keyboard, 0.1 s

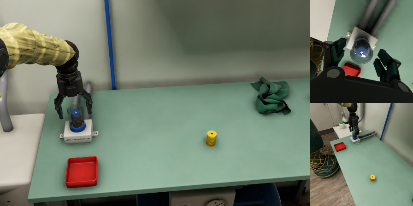R -287 801 997, 0 100 0, 96 0 28, 87. Camera 1824, 0 61 79, 100 0 0

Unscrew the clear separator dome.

> f8
